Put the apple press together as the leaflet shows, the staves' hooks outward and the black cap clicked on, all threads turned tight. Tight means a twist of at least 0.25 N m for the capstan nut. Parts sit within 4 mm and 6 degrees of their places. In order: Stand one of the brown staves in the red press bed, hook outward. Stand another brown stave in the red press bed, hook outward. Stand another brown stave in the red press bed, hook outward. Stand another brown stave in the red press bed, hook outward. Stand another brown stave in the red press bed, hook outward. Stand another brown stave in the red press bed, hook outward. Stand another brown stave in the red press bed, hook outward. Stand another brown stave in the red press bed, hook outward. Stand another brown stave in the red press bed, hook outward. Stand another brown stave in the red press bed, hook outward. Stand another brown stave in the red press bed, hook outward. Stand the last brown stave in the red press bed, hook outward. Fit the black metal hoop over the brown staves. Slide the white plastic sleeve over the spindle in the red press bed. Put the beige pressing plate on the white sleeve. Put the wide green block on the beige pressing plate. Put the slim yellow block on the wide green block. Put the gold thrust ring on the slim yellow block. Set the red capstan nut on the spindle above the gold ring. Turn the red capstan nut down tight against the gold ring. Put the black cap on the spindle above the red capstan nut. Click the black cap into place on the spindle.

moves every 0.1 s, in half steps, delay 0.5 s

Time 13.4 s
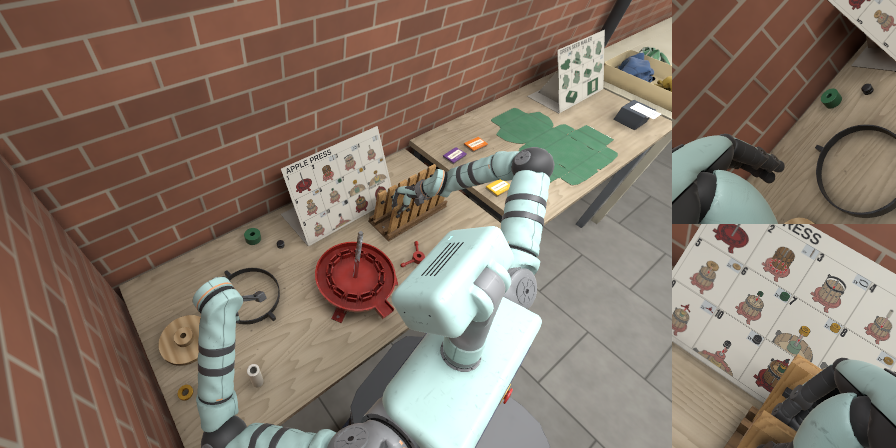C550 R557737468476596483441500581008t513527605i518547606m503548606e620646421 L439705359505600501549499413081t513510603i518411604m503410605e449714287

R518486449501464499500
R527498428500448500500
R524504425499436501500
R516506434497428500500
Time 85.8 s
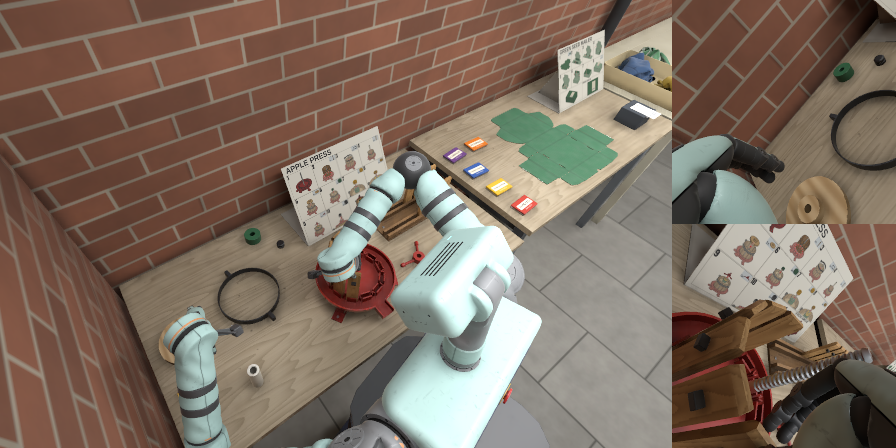C550 R517718395528596498517497598015t513523605i519550606m504552605e549647419 L425708337502600501551500414081t513510603i518411604m503410605e450720270

R519494617499470514500
R542490613498466515500i500499500
R551490608496464517500
R549494599496466517500
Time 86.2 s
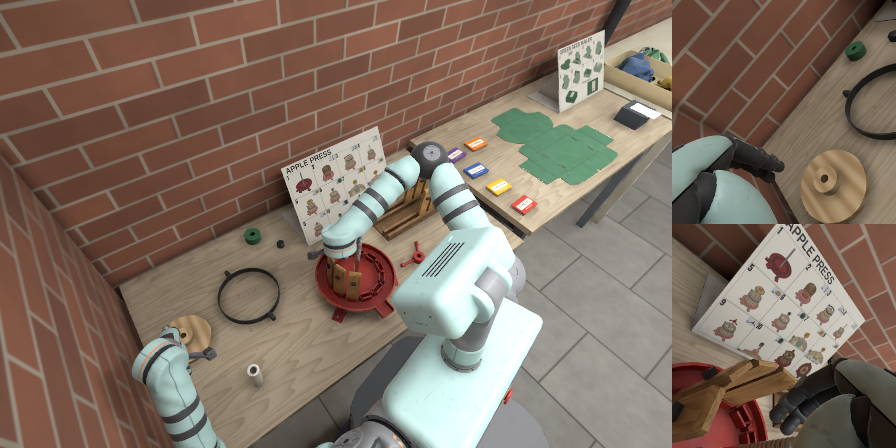C550 R510714413519598502496499600025t513520605i518558605m504558605e562645425 L415712331501600501552500415081t513510603i518411604m503410605e452722269

R534498580496472514500
R521500556497480508500
R510500529498490504500
hold
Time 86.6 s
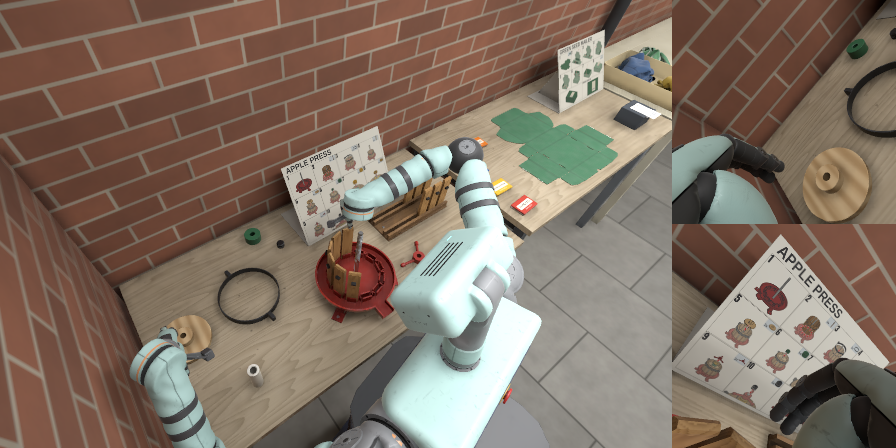C550 R516712438507600502471500596025t513520605i518558605m504558605e590649432 L415711331500600500552500415081t513510603i518411604m503410605e452722269

hold
hold
hold
hold
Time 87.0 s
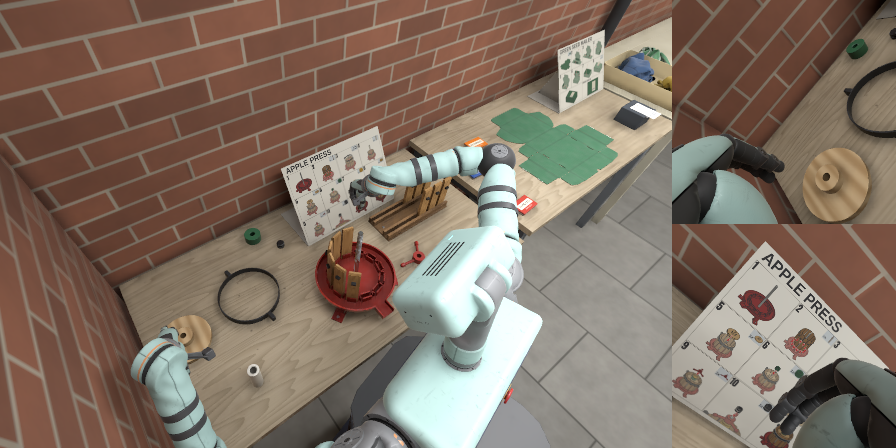C550 R521711451500600500457500590025t513520605i518558605m504558605e604652432 L415711331500600500552500415081t513510603i518411604m503410605e452722269

R500502497
R499502496 L503502497
hold
hold
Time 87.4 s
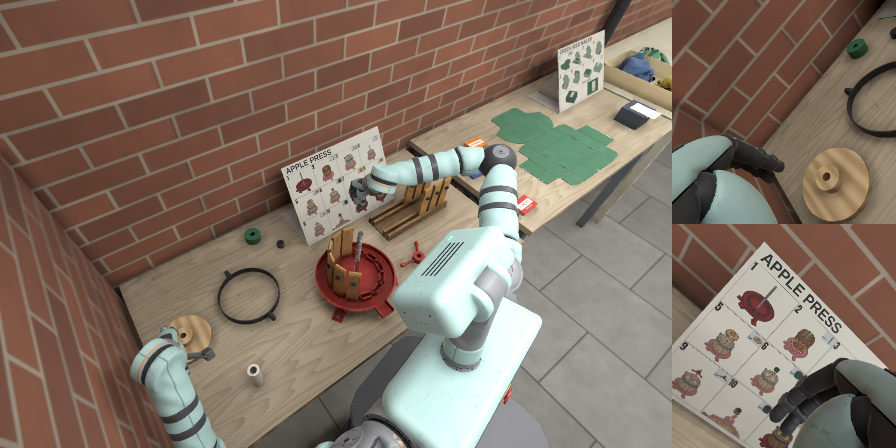C550 R521711451500600500457500590025t513520605i518558605m504558605e605652432 L415711331500600500552500415081t513510603i518411604m503410605e452722269

hold
hold
B499497499
B495487496
B490473491
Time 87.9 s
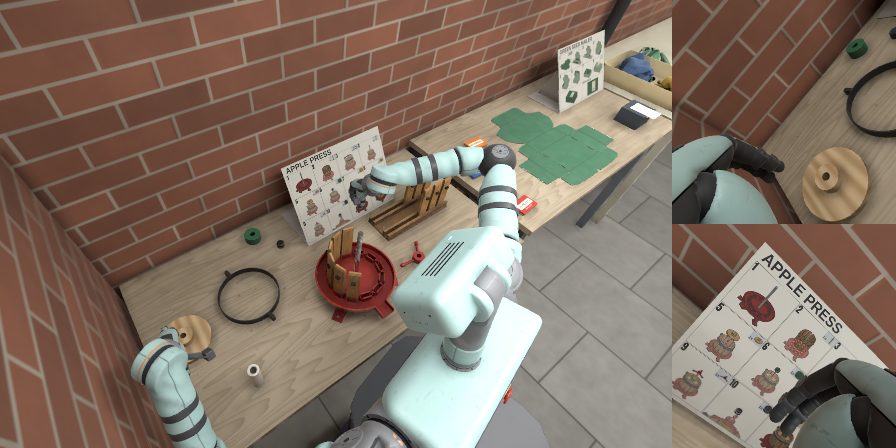C550 R520711451500600500457500590025t513520605i518558605m504558605e604652432 L415712331500600500552500415081t513510603i518411604m503410605e452722269

B486460487
R515504508 B482451483
B480447482
B480446482
B482449483
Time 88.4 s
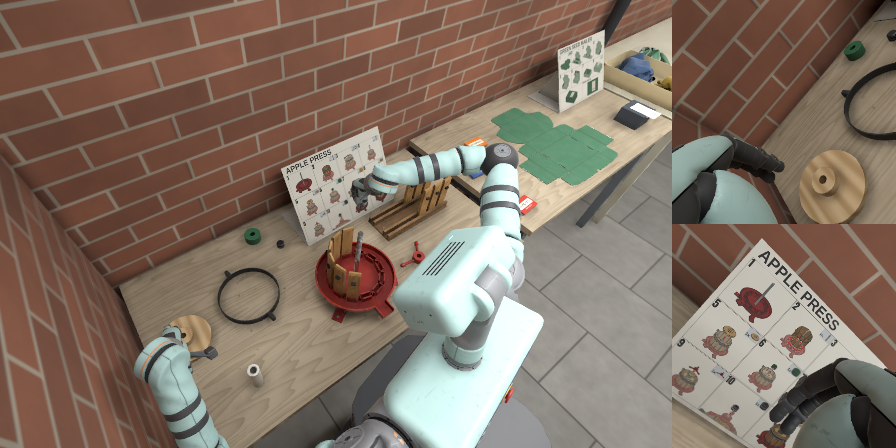C550 R526711454501600501458500591025t513520605i518558605m504558605e611652434 L419713335501600501551500414081t513510603i518411604m503410605e457722273

B484457485
B488468489
B493481493
hold
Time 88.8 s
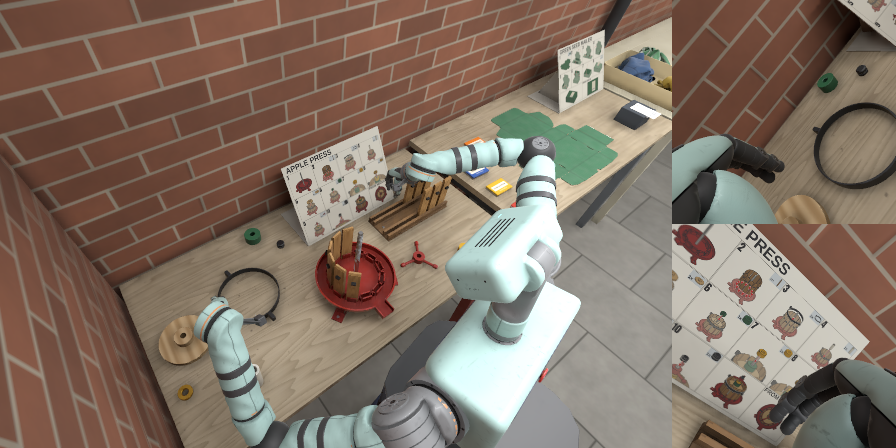C550 R558711468500600500463500593025t513520605i518558605m504558605e639652443 L445711355500600500547500411081t513510603i518411604m503410605e477722290

hold
hold
hold
hold
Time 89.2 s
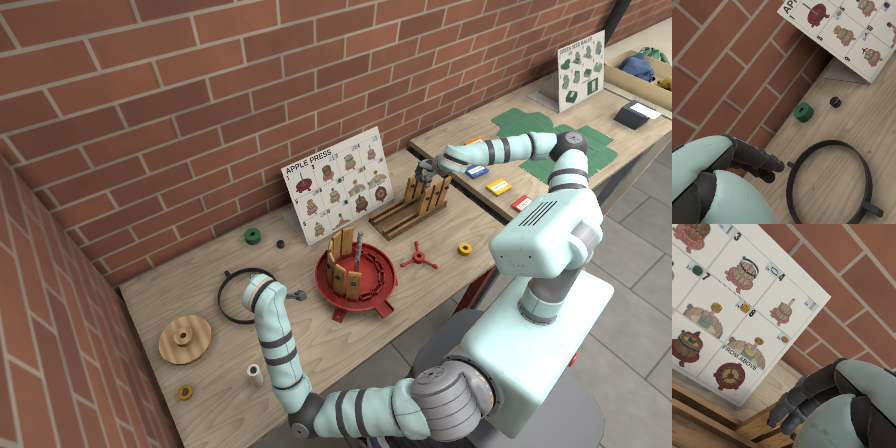C550 R578712476499600500466500594025t513520605i518558605m504558605e658652448 L461711367500600500543500410081t513510603i518411604m503410605e490722301

hold
hold
hold
hold
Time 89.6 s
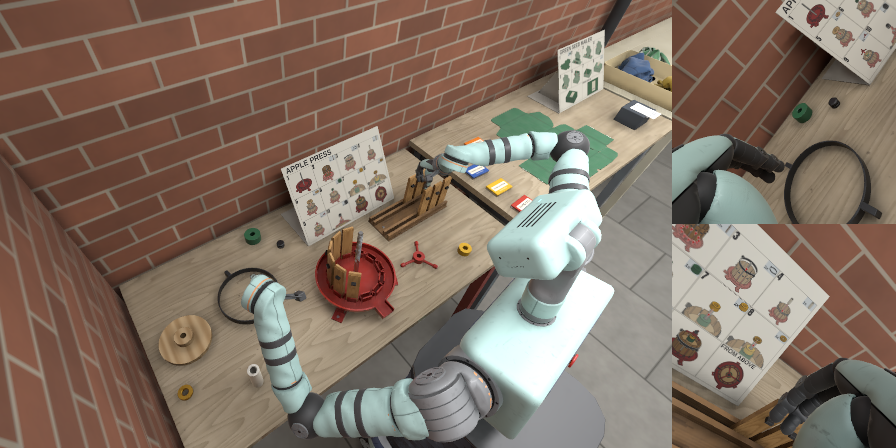C550 R576711475500600500466500594025t513520605i518558605m504558605e658652447 L459712366501600500543500410081t513510603i518411604m503410605e490722301

R501502496497502503500
R498506490490506508500
R493510481484508512500
R487512472475514515500e500498500
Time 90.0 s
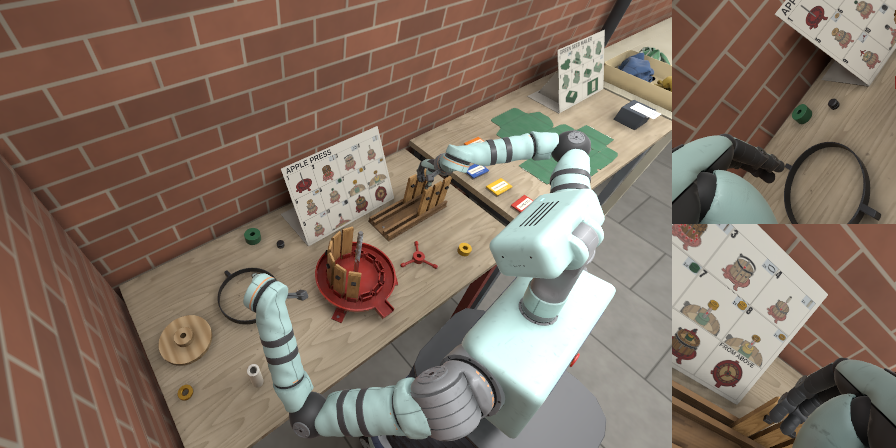C550 R577711475500600500466500594025t513520605i518558605m504558605e658652447 L460712366500600500543500410081t513510603i518411604m503410605e490722301

R486512465467520521500e500492497
R480510460459526527500e503492497
R475506453451532531500e504498498
R469498451444540535500e504500498
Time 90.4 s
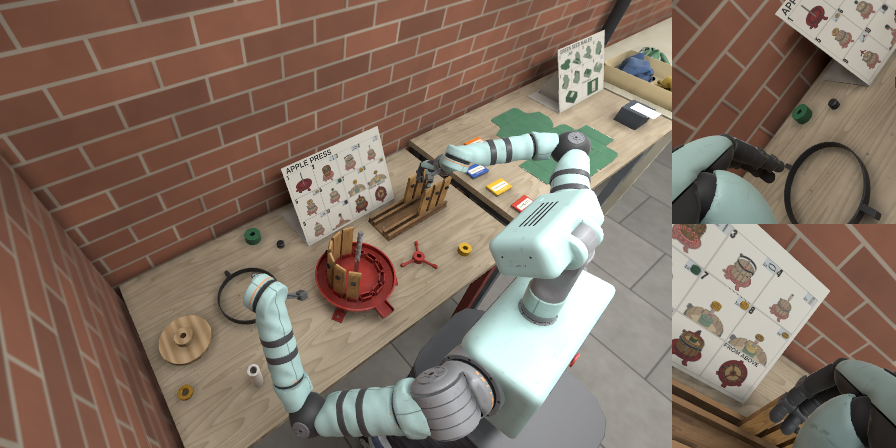C550 R576713473495600493470505595025t513520605i518558605m504558605e658653448 L460712366500600500543500410081t513510603i518411604m503410605e490722301

R465490449435548539500e504502498
R461478454427556539500e506496497
R457468461421564539500e504500498
R453458474414570538500e504498498
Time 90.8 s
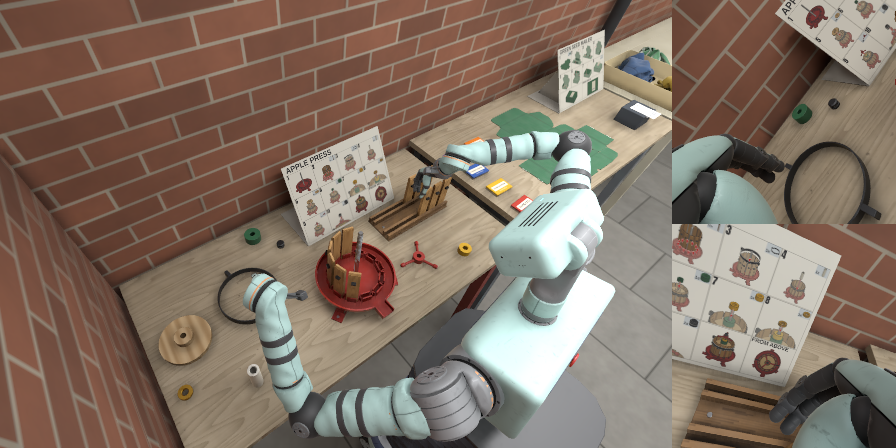C550 R570714464472590467485530594025t513520605i518558605m504558605e658652447 L460711366500600500543500410081t513510603i518411604m503410605e490722301

R456448492406578539500e506498497
R460442512401584537500e508500497
R466444531396588535500e507502498
R477448552388592534500e507502498
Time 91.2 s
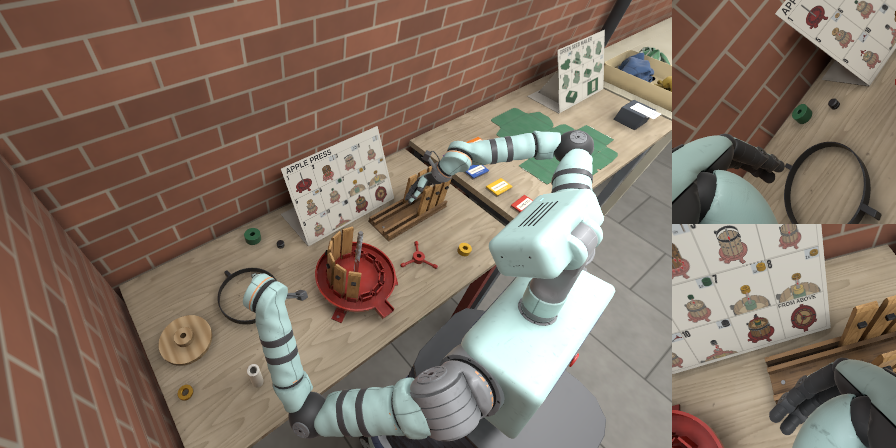C550 R560708454432552449506573568025t513520605i518558605m504558605e660651447 L460712366500600500543500410081t513510603i518411604m503410605e490722301

R492458568387594532500e506498497
R505472580385594531500e508500497
R518486587383596531500
R533502586383596531500
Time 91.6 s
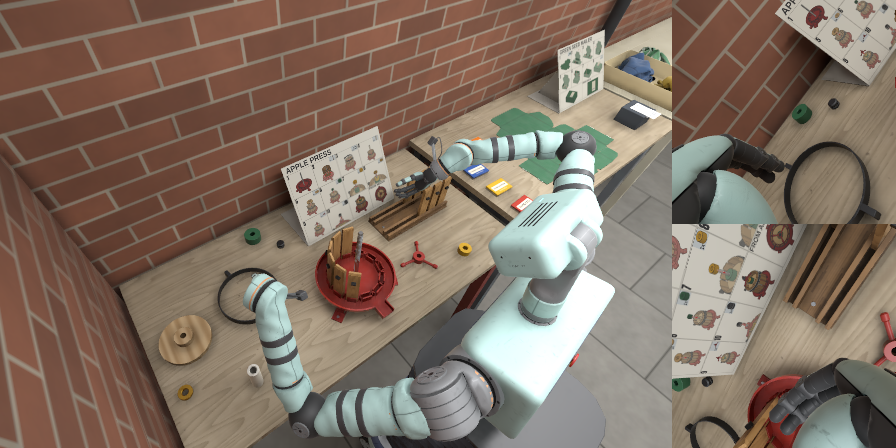C550 R549695457401501485501600495025t513520605i518558605m504558605e661651446 L460712366500600500543500410081t513510603i518411604m503410605e490722301

R545518581388594531500
R554534571391592531500
R562544556398590529500
R564552542404586526500
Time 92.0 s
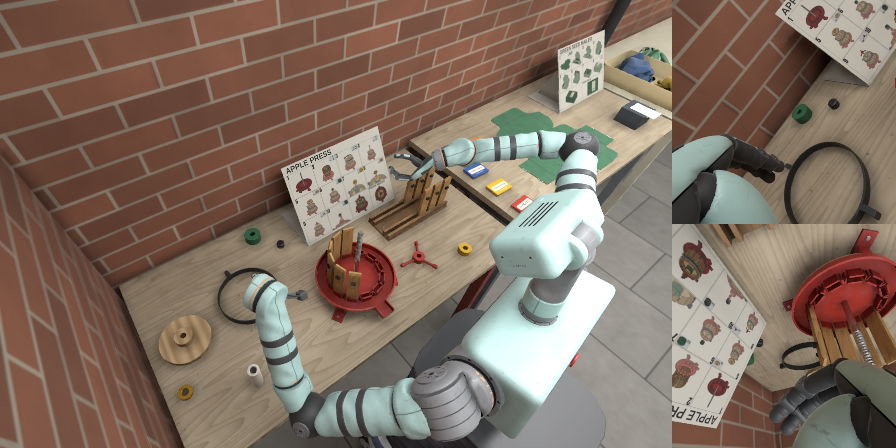C550 R550688477419499559452559435025t513520605i518558605m504558605e663651445 L460712366500600500543500410081t513510603i518411604m503410605e490722301

R564554525411584524500
R560554511419580521500
R555552499426574519500
R549546491436566517500
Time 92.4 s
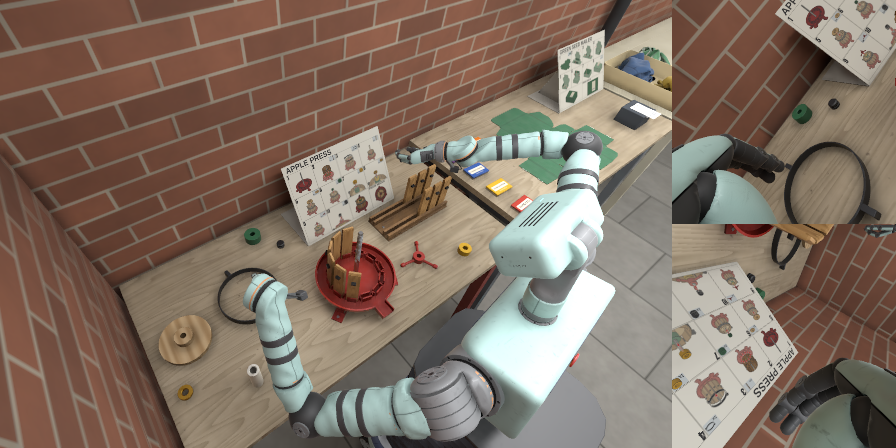C550 R563696494468549581406495466025t513520605i518558605m504558605e664650445 L460712366500600500543500410081t513510603i518411604m503410605e490722301

R543538485445558513500
R537532483452552508500
R530526482461542505500
R522520482470532503500
